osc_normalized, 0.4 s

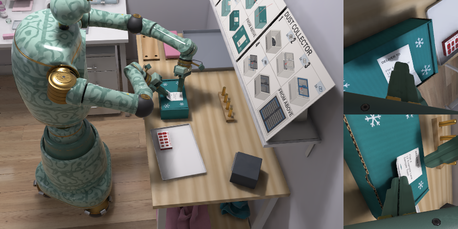R 515 -9 94, 73 -6 -68, 68 -2 73, 0. L 589 -1 108, -19 -43 -88, -51 -72 46, 0. Base. Camera 323 -1259 1348, 12 66 -74, 99 -13 4

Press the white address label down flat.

[-0.005, -0.002, -0.004, 0.000, 0.000, 0.000, 1.00, -0.008, -0.085, -0.150, -0.003, 0.013, -0.003, 1.00, 0.000, 0.000, 0.000]
